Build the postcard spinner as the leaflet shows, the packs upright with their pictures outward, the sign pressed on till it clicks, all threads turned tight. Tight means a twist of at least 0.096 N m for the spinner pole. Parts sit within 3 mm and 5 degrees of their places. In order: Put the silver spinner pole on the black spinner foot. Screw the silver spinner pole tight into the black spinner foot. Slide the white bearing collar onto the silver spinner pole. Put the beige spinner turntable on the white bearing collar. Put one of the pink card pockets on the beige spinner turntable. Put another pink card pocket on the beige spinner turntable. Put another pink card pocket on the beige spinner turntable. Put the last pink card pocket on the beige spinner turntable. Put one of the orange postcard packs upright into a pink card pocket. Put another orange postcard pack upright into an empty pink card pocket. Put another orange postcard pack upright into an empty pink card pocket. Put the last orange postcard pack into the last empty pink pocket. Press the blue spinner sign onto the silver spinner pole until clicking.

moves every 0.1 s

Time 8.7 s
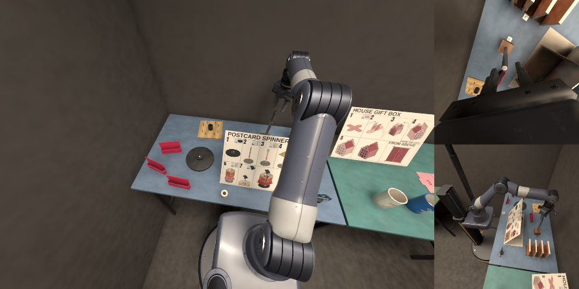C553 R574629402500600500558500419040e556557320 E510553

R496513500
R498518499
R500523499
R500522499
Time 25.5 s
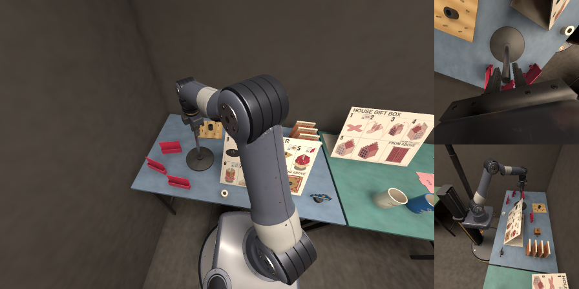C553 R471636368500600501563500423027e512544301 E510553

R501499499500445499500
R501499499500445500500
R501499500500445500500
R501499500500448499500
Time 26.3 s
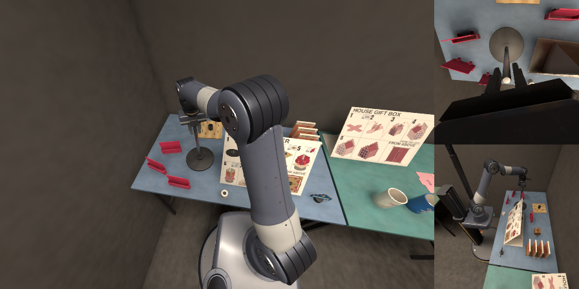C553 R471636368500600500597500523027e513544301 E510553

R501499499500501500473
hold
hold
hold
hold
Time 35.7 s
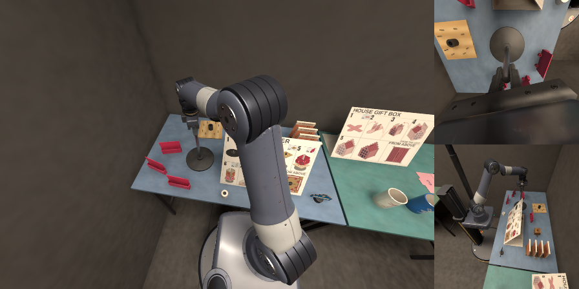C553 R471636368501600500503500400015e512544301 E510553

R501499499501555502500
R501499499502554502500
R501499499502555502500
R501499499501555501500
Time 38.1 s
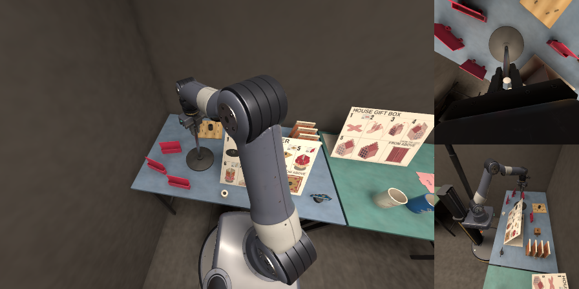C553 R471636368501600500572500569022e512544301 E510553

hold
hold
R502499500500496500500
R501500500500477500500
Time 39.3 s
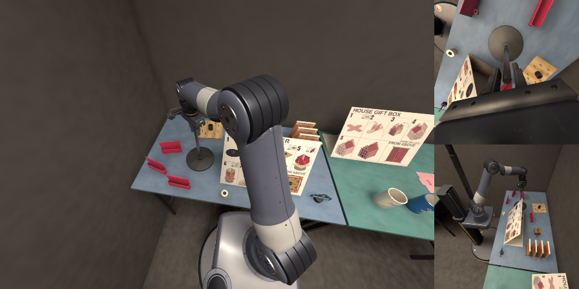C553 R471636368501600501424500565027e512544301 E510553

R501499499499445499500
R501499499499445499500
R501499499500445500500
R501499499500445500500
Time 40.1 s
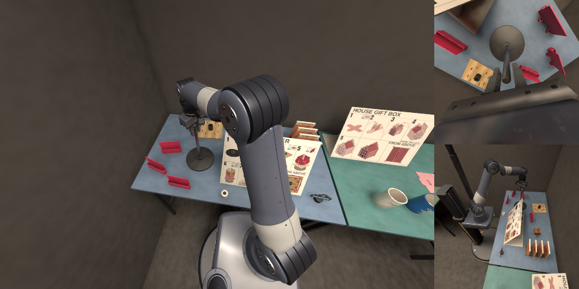C553 R471636368500600501440500420027e513544301 E510553

R501499499500446499500
R501500499500445499500
R501499499500445499500
R501499499500446499500
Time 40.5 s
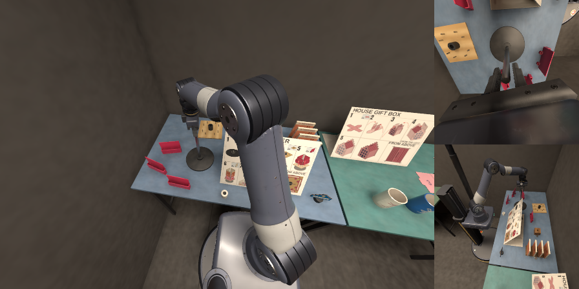C553 R471636368500600500518500402027e512544301 E510553

R501499499500446499500
R501499499500445499500
R501499499500445499500
R501499500500445500500
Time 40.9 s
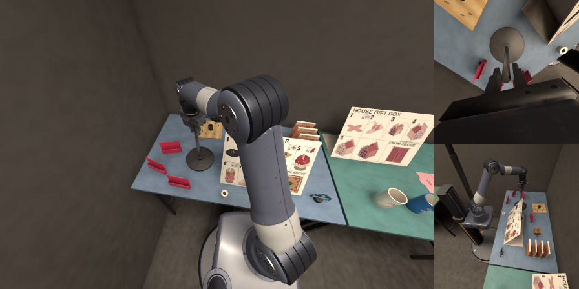C553 R471636368501600501584500445027e512544301 E510553

R500499500500445500500
R501499499500445499500
R501499499500449499500
R501499499500468500500
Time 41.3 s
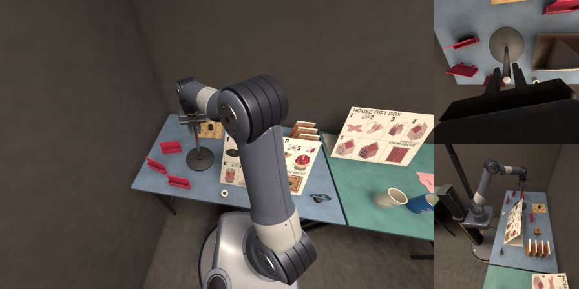C553 R471636368500600500598500519027e512544301 E510553

hold
hold
hold
R501499499500500500473
hold
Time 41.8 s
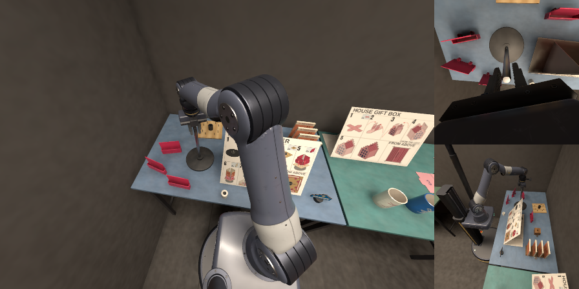C553 R471636368500600500597500523023e513544301 E510553

hold
hold
hold
hold
R501500499500512500500
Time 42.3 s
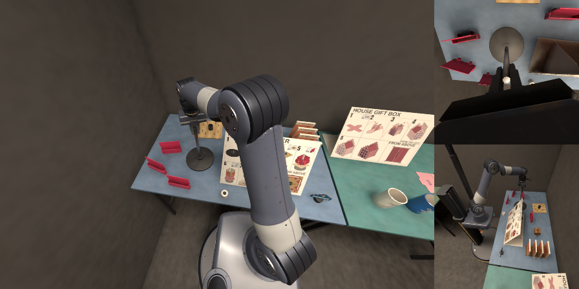C553 R471636368500600500597500523015e513544301 E510553

R501500499500534500500
R501500499500549501500
R501500499501554501500
R501500499501555501500
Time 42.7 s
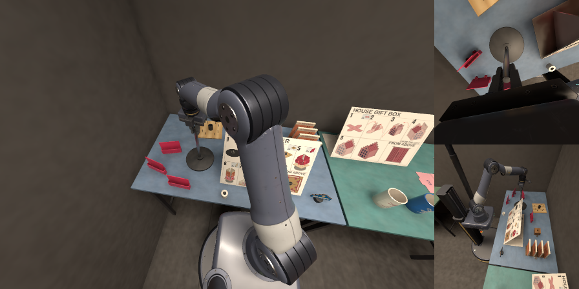C553 R471636368500600500592500460015e512544301 E510553

R501500499501555501500
R501500499501555501500
R501500499501554502500
R501500499501555502500
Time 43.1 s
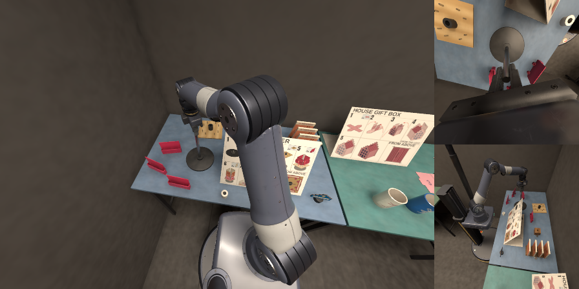C553 R471636368501600500534500406015e512544301 E510553

R501500499501555502500
R501500499501555502500
R501500499502556502500
R501500499502555501500
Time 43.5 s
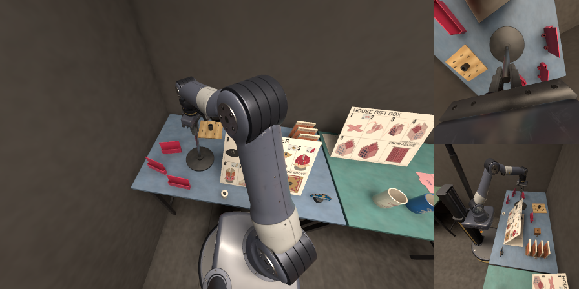C553 R471636368501600500454500411015e512544301 E510553

R501500499501554501500
R501500499502555501500
R501500498502555501500
R501500498501555501500
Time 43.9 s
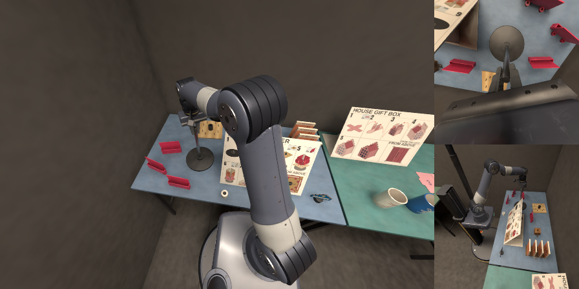C553 R471636368500600500404500473015e512544301 E510553

R501500498501555501500
R501500498501555501500
R501500498501554501500
R500500498501554501500
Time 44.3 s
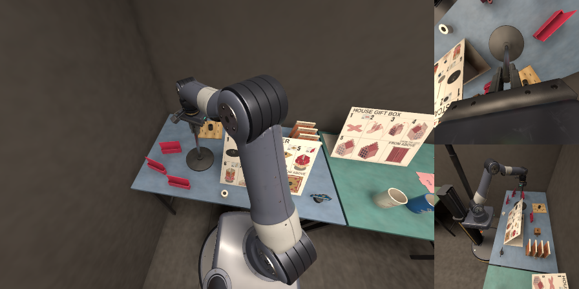C553 R471636368500600500414500552015e512544301 E510553

R500500498501555501500
R500500498501555501500
R500500498501555501500
R500500499501555501500
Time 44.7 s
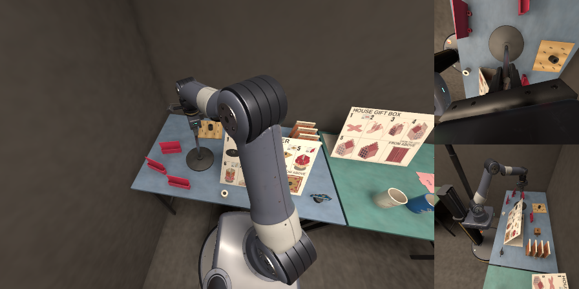C553 R471636368501600500480501598015e512545301 E510553

R500500499502555501500
R500500499502555501500
R500500499502555502500
R500500499502542501500
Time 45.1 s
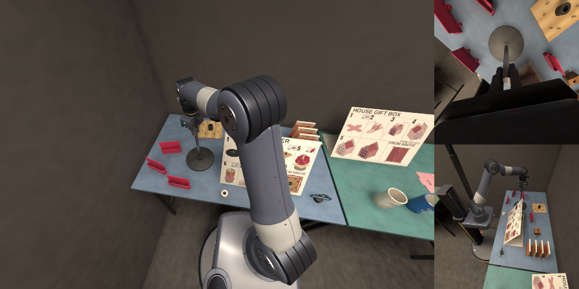C553 R471636368501600499558500582015e512545301 E510553

R500500499502521501500
hold
hold
R500500500501499500512
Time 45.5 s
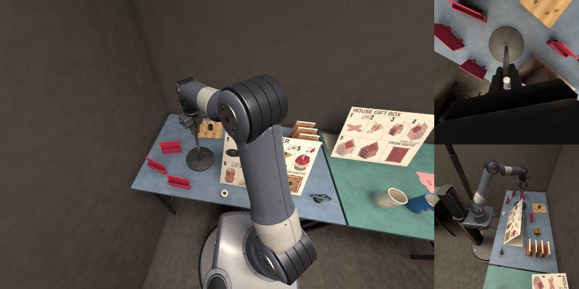C553 R471636368500600500572500569015e512544301 E510553

hold
hold
R501498499
R501498499501497500500
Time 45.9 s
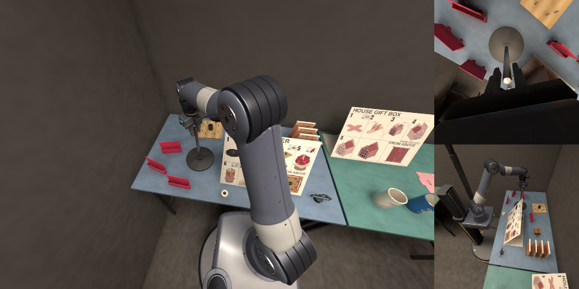C553 R471636368500600500572500570027e512544301 E510553

R501499499501479500500
R501499499500459500500
R501499499500450499500
R501500499500448499500
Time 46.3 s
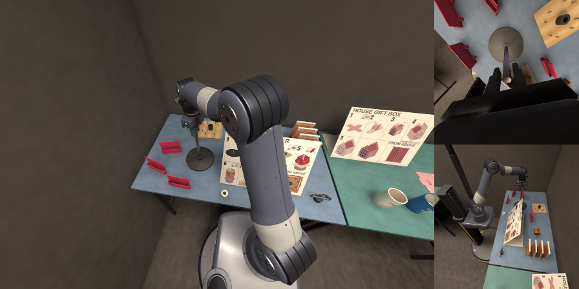C553 R471636368500600501529499596027e512544301 E510553

R501500499500448499500
R501499499500448499500
R501499499500447499500
R501499499500448499500
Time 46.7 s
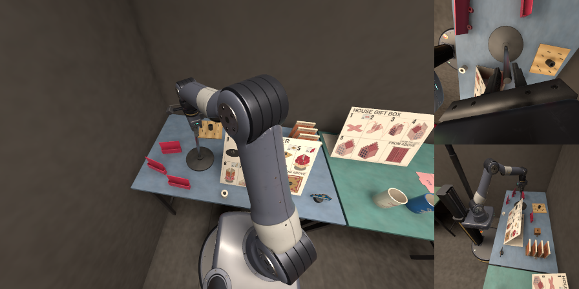C553 R471636368500600501462499592027e512544301 E510553

R501499499500449499500
R501499499499448499500
R501499499499448499500
R501499500500448500500
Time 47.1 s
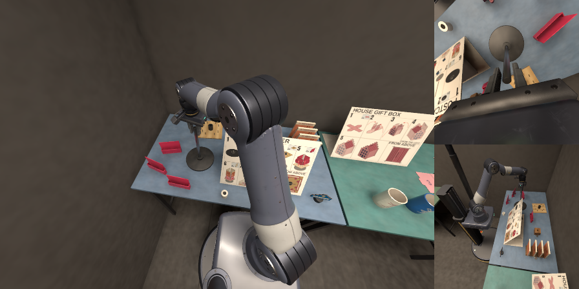C553 R471636368501600500405500530027e512544301 E510553

R501499500500448500500
R501499499500448499500
R501500499500448499500
R501499499500448499500
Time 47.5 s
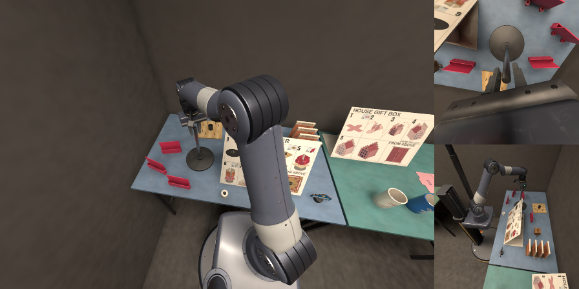C553 R471636368500600501411500454027e512544301 E510553

R501499499500448499500
R501499499500448499500
R501499499500448499500
R501499499500448499500
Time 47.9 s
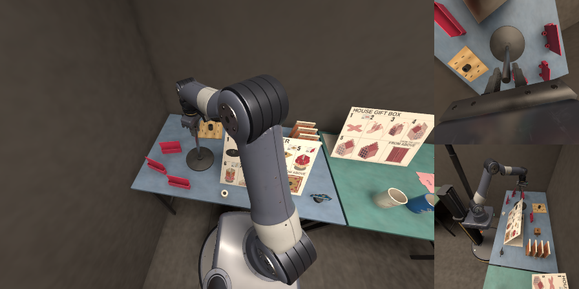C553 R471636368500600501469501405027e512544301 E510553

R501499499500448499500
R501499499500449499500
R501500499500449499500
R501500499500448500500
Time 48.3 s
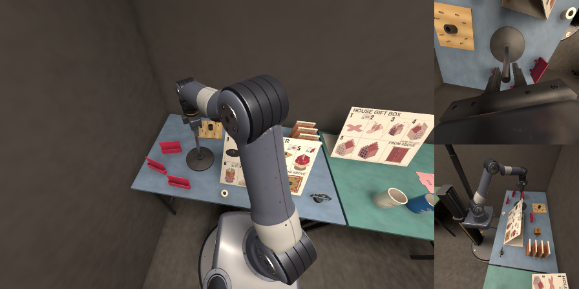C553 R471636368501600501544500410027e512544301 E510553

R501499499500448500500
R501499500500449499500
R500499499500448499500
R500499499500447499500
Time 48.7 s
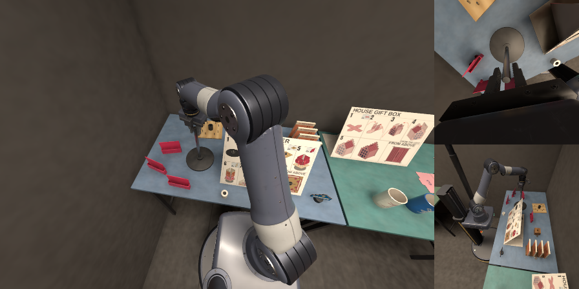C553 R471636368500600501594500467027e512544301 E510553

R501499499500448499500
R501499499500452499500
R501499499500470500500
R501499499500488500500
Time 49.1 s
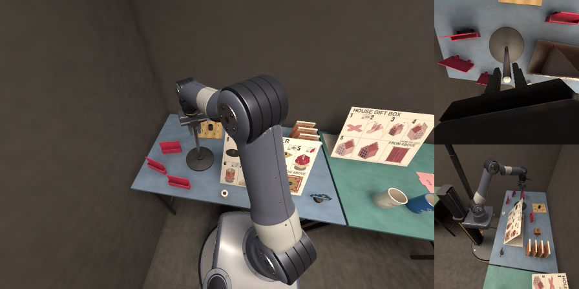C553 R471636368500600501595500531027e512544301 E510553

hold
hold
R501499500500501500473
hold
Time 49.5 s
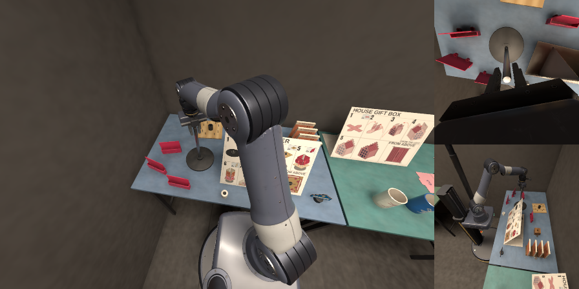C553 R471636368500600500595499532027e512544301 E510553

hold
hold
R501499499501503500500
R501499499501522500500
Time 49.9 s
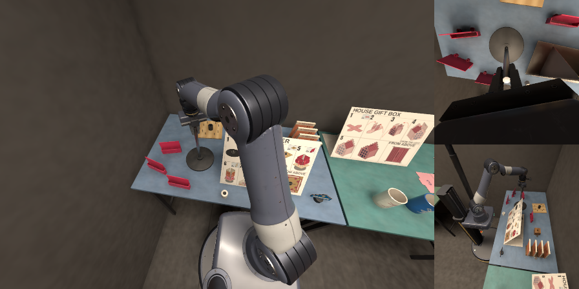C553 R471636368500600500595500530015e512544301 E510553

R501499499500542501500
R501499499500552501500
R501499499501554501500
R501499499501554501500
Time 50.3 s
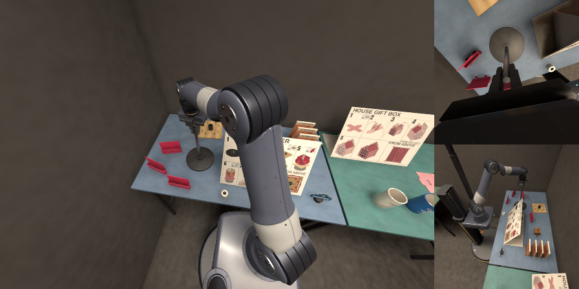C553 R471636368501600500592500461015e512544301 E510553

R501499499501554501500
R501499499501553501500
R501499499501553502500
R500499499501554502500
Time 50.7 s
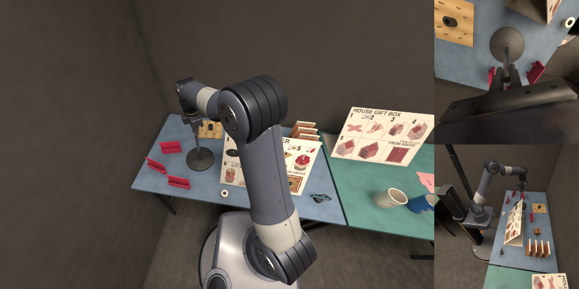C553 R471636368501600500536500407015e512544301 E510553

R500499499501554502500
R501499499501554502500
R501500499502554502500
R501500499502554501500
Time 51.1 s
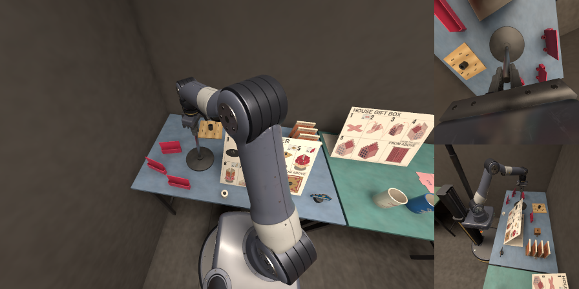C553 R471636368500600500458500409015e512544301 E510553

R501500499501551501500
R500500500502532500500
R500499500502513500500
R500499500
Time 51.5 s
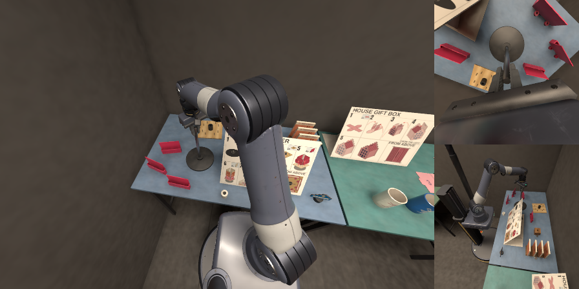C553 R471636368500600500421500439015e512544301 E510553

hold
R500499500501502500500
R500499500501511500500
R500499500501519500500
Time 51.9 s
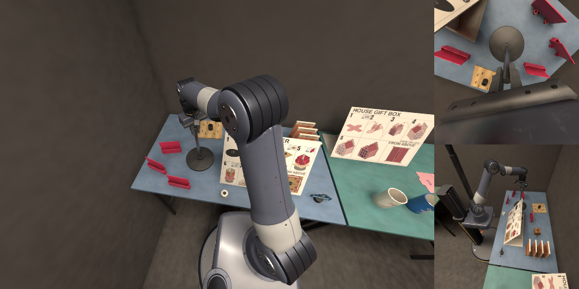C553 R471636368500600500417500445016e512544301 E510553

R500499500501516500500
hold
R501499499
hold
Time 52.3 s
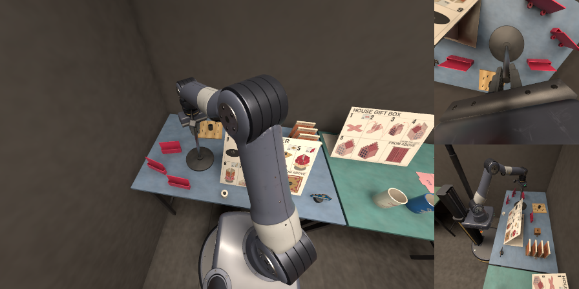C553 R471636368500600500410500457015e512544301 E510553

R501499499501500500512
hold
hold
hold
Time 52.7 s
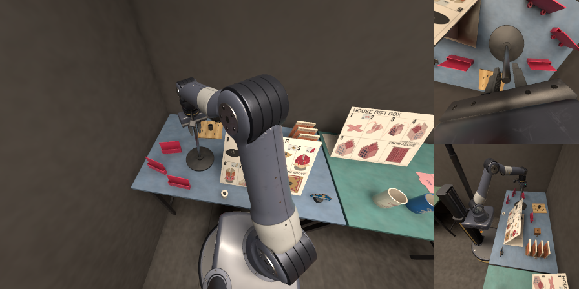C553 R471636368500600501410500457027e513544301 E510553

R501500499500497500500
R501500499500479499500
R501499499500461499500
R501499499500452499500
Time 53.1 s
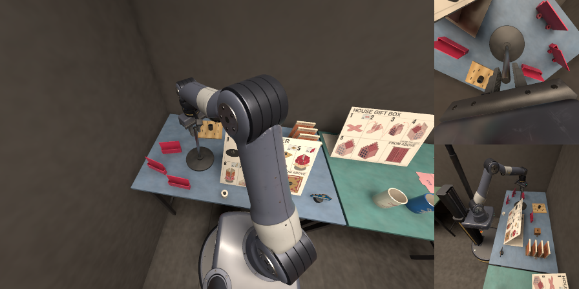C553 R471636368500600501433501426027e512544301 E510553

R501499499500451499500
R501499499500450499500
R501499499500450500500
R501499500500450500500
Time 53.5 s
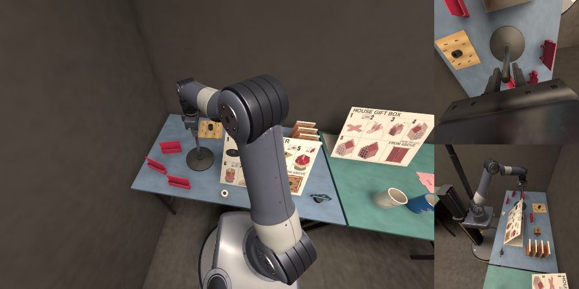C553 R471636368500600501492501400027e513544301 E510553

R501499500500451499500
R501499499500451499500
R501499499500450499500
R501499499500451499500
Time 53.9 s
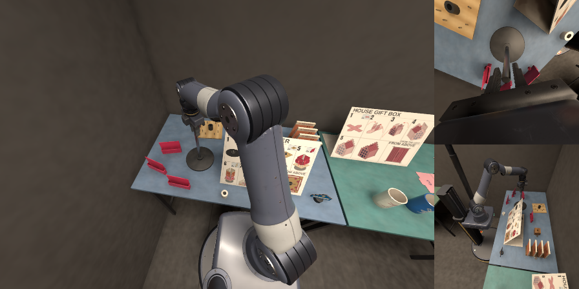C553 R471636368500600501568500427027e512544301 E510553

R501499499500450499500
R501499499500450500500
R501499499500454500500
R501499499500471500500
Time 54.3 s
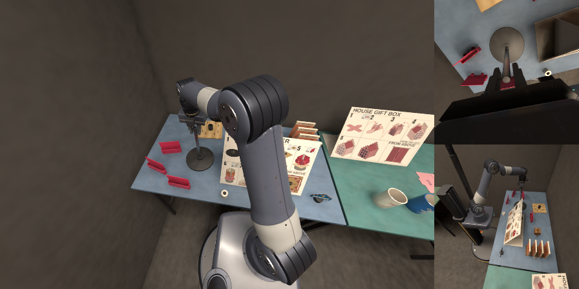C553 R471636368500600500599500487027e513544301 E510553

hold
hold
R501500499500500500500
hold
R501499499500500500473
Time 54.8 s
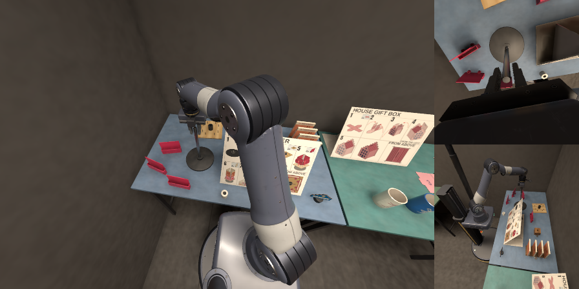C553 R471636368500600500600500491027e513544301 E510553

hold
hold
hold
R501499500501504500500
